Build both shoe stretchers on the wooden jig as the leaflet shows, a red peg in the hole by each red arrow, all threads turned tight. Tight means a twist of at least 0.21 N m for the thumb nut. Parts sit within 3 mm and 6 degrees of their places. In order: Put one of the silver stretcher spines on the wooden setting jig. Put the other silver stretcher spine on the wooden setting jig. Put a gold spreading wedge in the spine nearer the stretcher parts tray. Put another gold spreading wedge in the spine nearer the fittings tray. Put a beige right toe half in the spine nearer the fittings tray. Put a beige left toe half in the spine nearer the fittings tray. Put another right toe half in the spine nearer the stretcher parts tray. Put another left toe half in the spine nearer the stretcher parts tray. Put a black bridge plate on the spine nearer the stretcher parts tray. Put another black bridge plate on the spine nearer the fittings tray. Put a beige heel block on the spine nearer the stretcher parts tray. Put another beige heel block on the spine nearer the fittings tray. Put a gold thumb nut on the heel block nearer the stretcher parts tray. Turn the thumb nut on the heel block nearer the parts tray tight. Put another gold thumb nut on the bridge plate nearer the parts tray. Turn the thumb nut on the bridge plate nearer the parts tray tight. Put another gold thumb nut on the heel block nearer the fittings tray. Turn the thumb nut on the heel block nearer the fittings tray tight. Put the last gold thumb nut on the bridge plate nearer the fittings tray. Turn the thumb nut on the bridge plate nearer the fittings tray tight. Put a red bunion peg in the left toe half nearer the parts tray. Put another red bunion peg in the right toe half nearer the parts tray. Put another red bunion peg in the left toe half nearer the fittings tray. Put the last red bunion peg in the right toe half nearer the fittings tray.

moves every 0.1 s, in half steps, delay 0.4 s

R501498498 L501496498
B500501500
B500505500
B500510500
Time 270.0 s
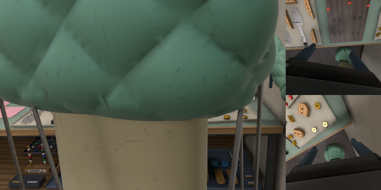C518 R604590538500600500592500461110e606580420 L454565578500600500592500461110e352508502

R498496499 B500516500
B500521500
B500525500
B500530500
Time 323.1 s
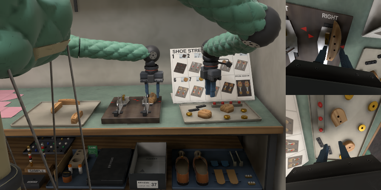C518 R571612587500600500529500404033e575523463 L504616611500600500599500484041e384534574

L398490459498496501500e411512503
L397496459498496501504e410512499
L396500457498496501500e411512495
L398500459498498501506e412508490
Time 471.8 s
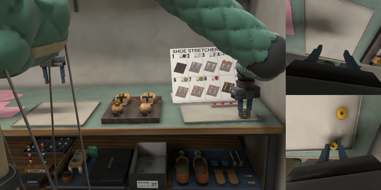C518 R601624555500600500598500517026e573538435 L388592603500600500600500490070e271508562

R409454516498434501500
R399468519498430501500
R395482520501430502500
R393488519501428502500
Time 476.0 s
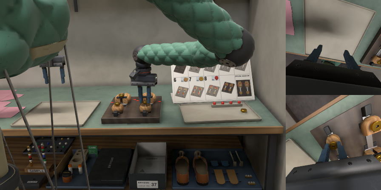C518 R495613576500600500407500537025e561540468 L387592603500600500600500490070e271508562

R499500498500618500500
R499500498500616500500
R499500498500616500500
R499500498502618499500
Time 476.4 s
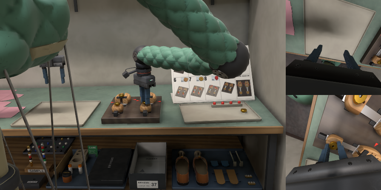C518 R495613575500600500467500594025e554550463 L387592603500600500600500490070e271508562

R499500498502618499500
R499500498500618500500
R499500498500618500500
R499500498502618499500
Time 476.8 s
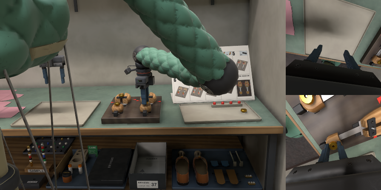C518 R495613575500600500551500586025e544561458 L387592603500600500600500490070e271508562

R499500498502616499500
R499500498500616500500
R499500498500618500500
R499500498502616499500
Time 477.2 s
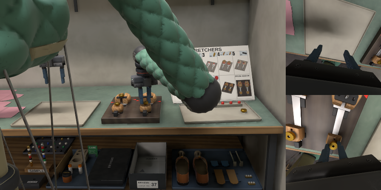C518 R495613576500600500599500514025e529572454 L387592603500600500600500490070e271508563

R499500498502618499500
R499500498500616500500
R498500499500618500500
R498500499500616500500
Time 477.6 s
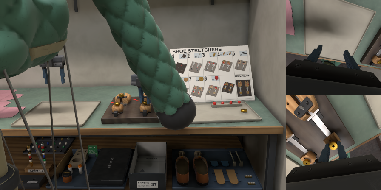C518 R495613575500600500574500432025e508582451 L387592603500600500600500490070e271508563

R500500500502610499500
R500500500502584499500e417502524
R499500498500548500500
R501500498500522500500
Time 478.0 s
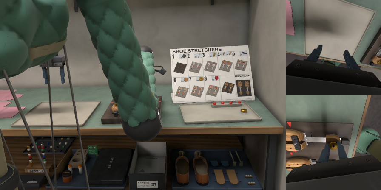C518 R495613575500600500495500400025e482588453 L387592603500600500600500490070e271508563

hold
hold
hold
R500500500500500500510
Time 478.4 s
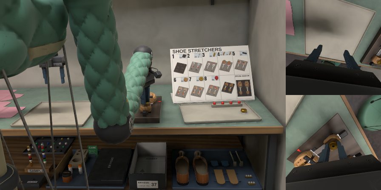C518 R495613575500600500444500417025e470589455 L387592603500600500600500490070e271508563

R500500500500500500509
hold
hold
R502494499502490499500
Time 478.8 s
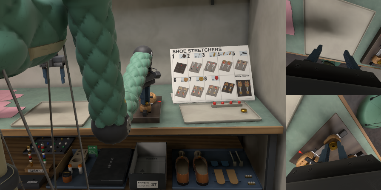C518 R495613575500600500443500418025e469589455 L387592603500600500600500490070e271508563

R501494498502452499500
R501496498500412500500
R503498497500392500500e616486498
R503496497500388500500
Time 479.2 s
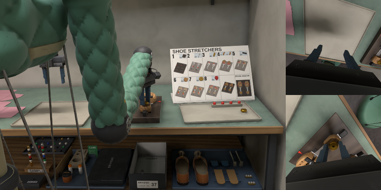C518 R495614576500600500445500416034e470589455 L387592603500600500600500490070e271508563

R501496498501390502500
R499496498499386502500
R501496498498386501500
R501496498500386500500e605456517
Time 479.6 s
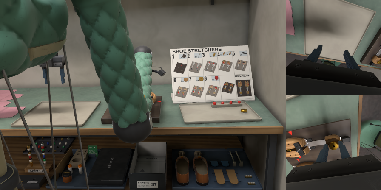C518 R495614575501600500514500401034e491587452 L388592603500600500600500490070e271508563

R501496498501388502500
R501496498499390502500
R501496498499390502500
R502496499501388502500
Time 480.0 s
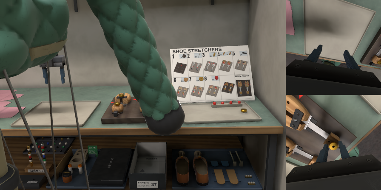C518 R495614575501600500583499445034e514580452 L387592603500600500600500490070e271508563

R500496500501388502500
R499496498501386502500
R499496498500388500500
R501496498500390500500
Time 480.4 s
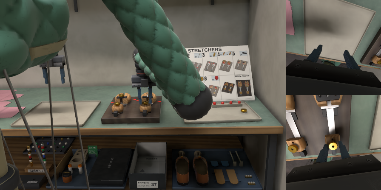C518 R495614575501600500597499524034e532570455 L387592603500600500600500490070e271508563

R501496498499390502500
R501496498499390502500
R501496498500390500500
R501496498500390500500
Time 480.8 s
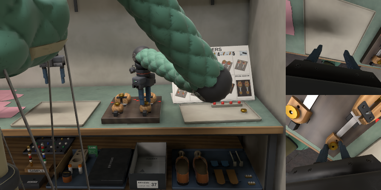C518 R495614575501600500547499588034e546558459 L387592603500600500600500490070e271508563

R501496498500388500500
R499496498501394502500
R501496498499422502500
R501496498500454500466
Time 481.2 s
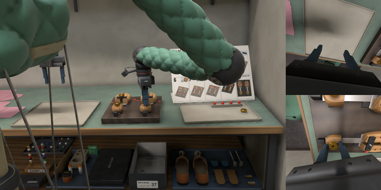C518 R495614576501600500466500594034e555548465 L387592603500600500600500490070e271508562

R499496498500478500500
hold
hold
R501498498501510502500
